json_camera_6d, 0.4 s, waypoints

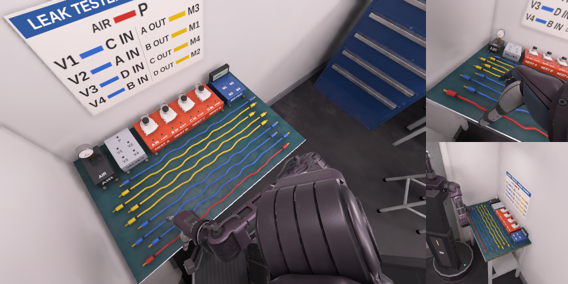R -109 269 580, -38 63 67, -61 -72 34, 60, tips 13 -11 103, 13 89 104, 5 36 63, -8 34 56, -18 32 50. Base. Camera 1525, 4 -45 -89
{"arm": {"position": [-0.109, 0.269, 0.580], "rotation": [-0.699, 0.279, -0.659, -0.605, -0.721, 0.337], "gripper": 0.060, "thumb": [0.013, -0.011, 0.103], "index": [0.013, 0.089, 0.104], "middle": [0.005, 0.036, 0.063], "ring": [-0.008, 0.034, 0.056], "little": [-0.018, 0.032, 0.050]}, "base": [0.000, 0.000, 0.000]}

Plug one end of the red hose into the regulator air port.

{"arm": {"position": [-0.109, 0.269, 0.580], "rotation": [-0.695, 0.285, -0.660, -0.609, -0.721, 0.331], "gripper": 0.061, "thumb": [0.013, -0.010, 0.103], "index": [0.014, 0.089, 0.104], "middle": [0.005, 0.036, 0.064], "ring": [-0.009, 0.033, 0.057], "little": [-0.017, 0.032, 0.050]}, "base": [0.005, 0.005, 0.045]}
